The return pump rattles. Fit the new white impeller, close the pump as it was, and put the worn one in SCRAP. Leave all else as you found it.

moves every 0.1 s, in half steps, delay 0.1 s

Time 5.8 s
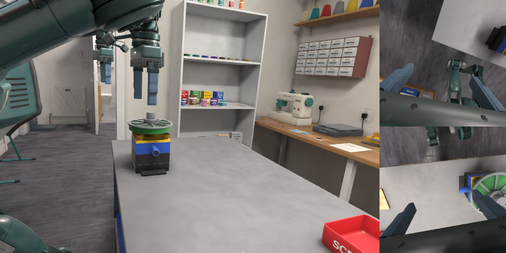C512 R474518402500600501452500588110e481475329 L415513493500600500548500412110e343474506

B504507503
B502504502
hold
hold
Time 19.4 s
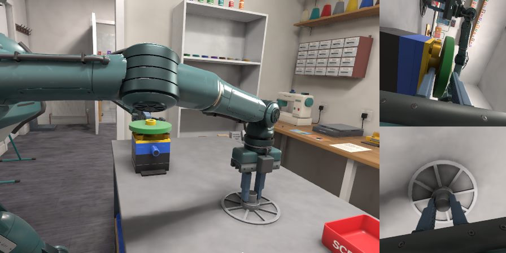C512 R546573386501600500593499536026e488502339 L469543450536499407500400500030e383510511

hold
L500500500
hold
hold
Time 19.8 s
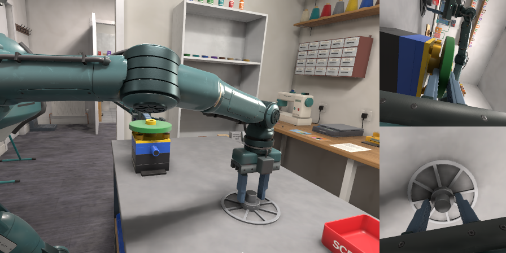C512 R546573386501600500593499536049e489502339 L469543451536500407500400500016e382510511

R500494500 L500498500
R500476500 L500486500
R496456502500506500486 L500470500
R474442513500534500500 L500454500
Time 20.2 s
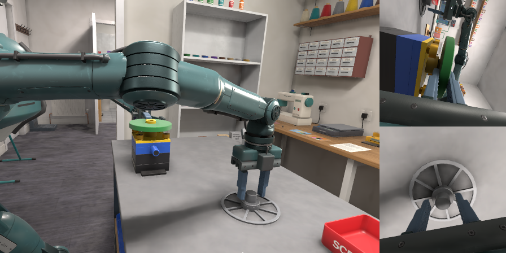C512 R546570386501600500593499535048e488501339 L469541450536500407500400500016e382509511

R447440526499564502500 L498446506
R427448537500584500500e491446481 L484454540e476468510
R413456544500592500500e489444488 L469468579
R405460548500596500500 L461486604500500500500
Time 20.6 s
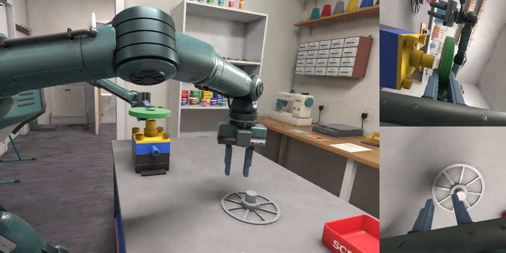C512 R531557393501600501598499479035e486488334 L466531459537500407500400500016e376502513

R403462551499598502500 L456504611
R403464551499600502500 L457518614
R403464551500600500500 L457528614
R401462550500600500500e477444525 L458534605
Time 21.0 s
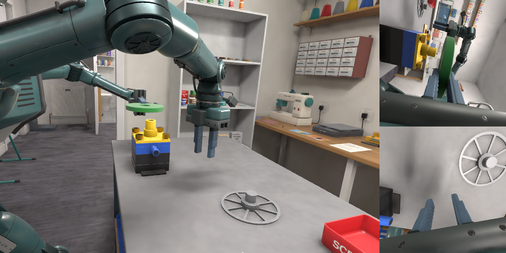C512 R512550403501600500567500425035e484481334 L458532480537500407500400500016e371503514

R401462550500600500500e473442535 L463538594
R403462551500600500500e471444538 L470536581
R403462551500600503500e467444543 L473532569
R405464551500598503500 L478526555
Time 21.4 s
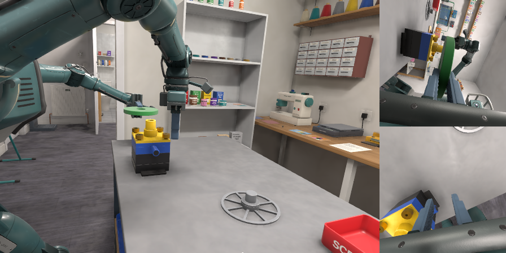C512 R489541415501600501490501400035e477465343 L449540501536500407500400500016e372510514

R411466547500592500500 L483522545
R418470543500582500500 L491514523
R427476537500574500500
R446496528500564500500 L501500498
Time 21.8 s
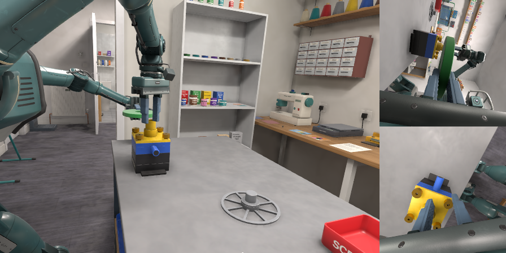C512 R472535424501600500439501421035e470457351 L447543508536500407500400500016e375514513

R463518518502552501500
R480530511500532503500 L502500501
R494528505
R500518500
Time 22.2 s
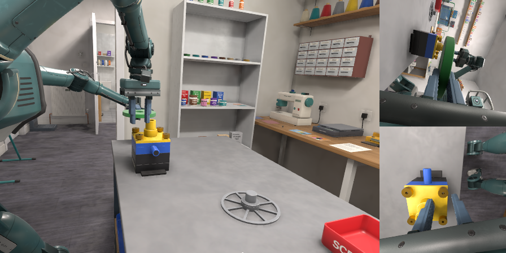C512 R465539427500600500417500444035e464453358 L447543508536500407500400500016e375514513

hold
hold
hold
hold
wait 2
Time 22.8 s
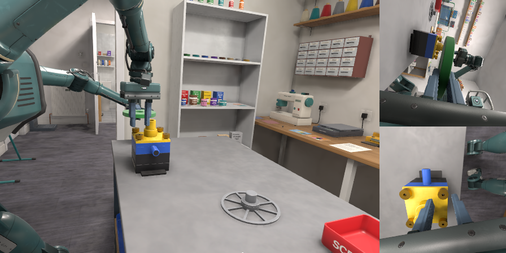C512 R465540427500600500418500443035e465454358 L447543507536500407500400500016e375514513

R500498500
hold
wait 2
R499514502
R497530500
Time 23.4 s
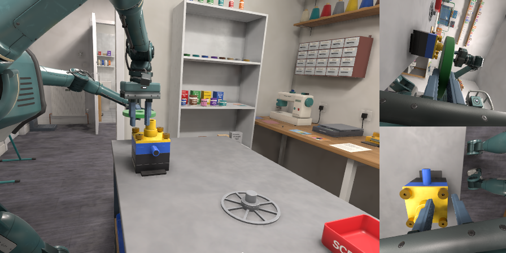C512 R465541427500600501418500443035e465455359 L447543507536500407500400500016e375514513

R498540499
R500538500
R500530500
R500520500500500500465
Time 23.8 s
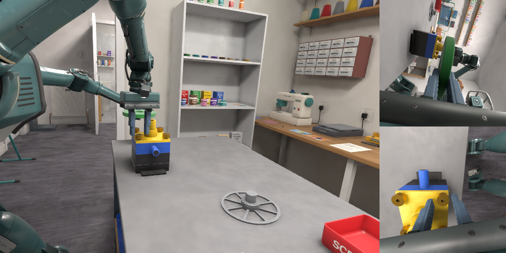C512 R465548427500600500418500443035e466457361 L447543507536500407500400500016e375514513

R500510500
hold
hold
R500500500501492498500
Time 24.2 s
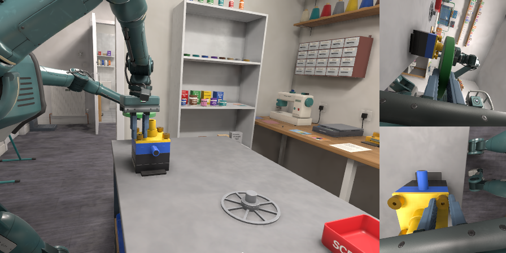C512 R465550427500600500418500443023e467458362 L447543508536500407500400500016e375514513

R500500500500450500500
R500500500500404500500
R500500500500384500500
R500500500500380500500e525530488
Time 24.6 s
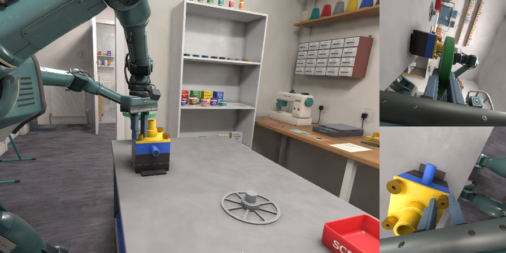C512 R465550427500600500452500412023e470460360 L447543508536500407500400500016e375514513

R500500500500378500500
R500500500499378502500
R500500500499378502500
R500500500499380502500e519528494
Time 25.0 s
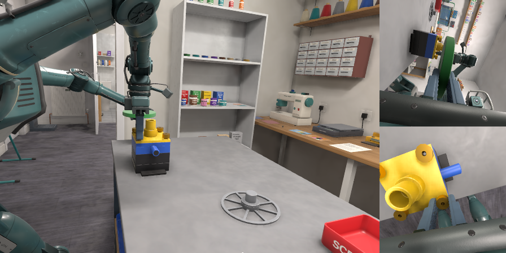C512 R465550427500600500539500408023e475467358 L447543507536500407500400500016e375514513

R500500500500380500500
R500500500499378502500
R500500500499378502500
R500500500500378500500e511524495
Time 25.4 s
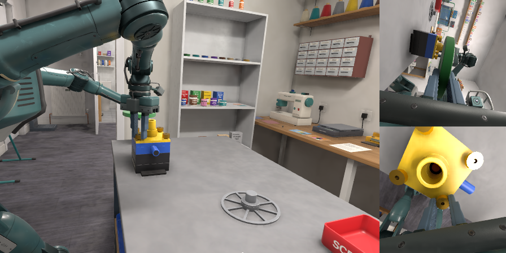C512 R465550427500600500596500473023e479474356 L447543508536500407500400500016e375514513

R500500500502378501500
R500500500500378503500
R500500500499380502500e508520499
R500500500499380502500
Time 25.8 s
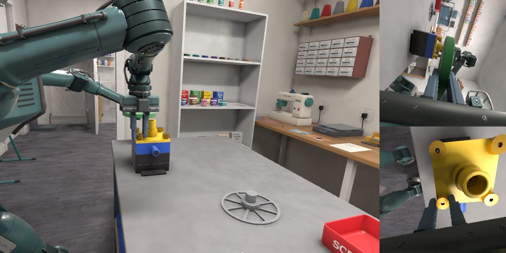C512 R465550427501600500581499558023e482479355 L447543507536500407500400500016e375514513

R500500500499378502500
R500500500499378502500e507520500
R500500500499378502500
R500500500499378502500
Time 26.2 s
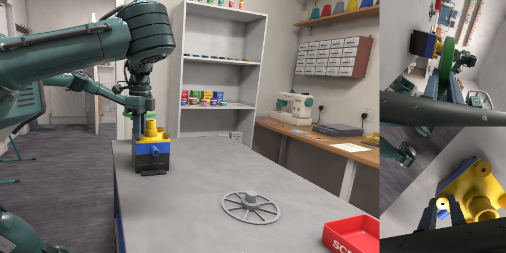C512 R465550427501600501494499600023e484485354 L447543508536500407500400500016e375514513

R500500500499378502500e504516501
R500500500499378502500
R500500500499380502500
R500500500499388502500
